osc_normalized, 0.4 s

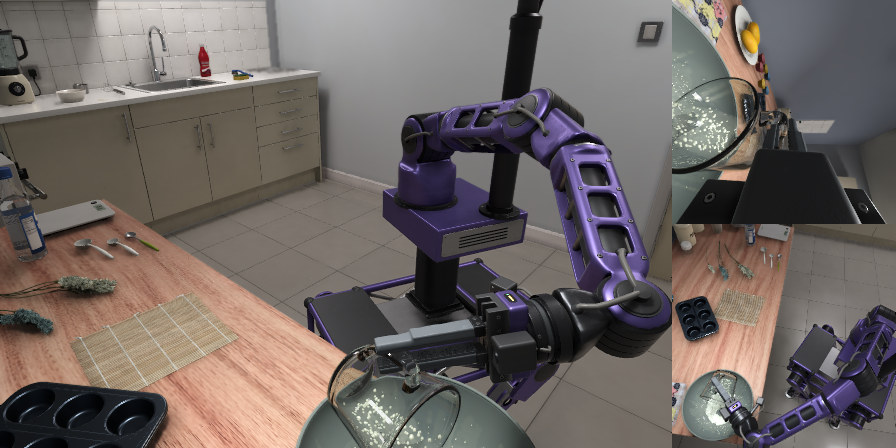R 413 576 228, 95 -28 -12, 7 -18 98, 11. Camera 579 891 542, -31 -85 -43, -94 35 -3

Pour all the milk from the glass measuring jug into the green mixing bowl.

[-0.031, 0.104, 0.032, -0.201, -0.073, -0.007, 1.00]
